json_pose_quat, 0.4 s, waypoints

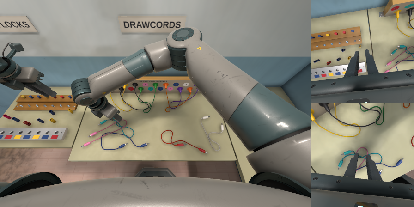R 424 196 96, 17 -12 -98, -60 -80 -1, 26. L 482 486 207, 21 0 -98, 0 -100 0, 20. Base. Head 0 56. Camera 126 4 664, 56 0 -83, 0 -100 0
{"right": {"position": [0.424, 0.196, 0.096], "rotation": [0.031, 0.942, -0.317, 0.101], "gripper": 0.026}, "left": {"position": [0.482, 0.486, 0.207], "rotation": [0.000, -0.995, -0.001, -0.104], "gripper": 0.020}, "base": [0.000, 0.000, 0.000], "head": [-0.001, 0.978]}

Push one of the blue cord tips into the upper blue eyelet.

{"right": {"position": [0.310, 0.177, 0.059], "rotation": [0.055, 0.859, -0.501, 0.089]}}
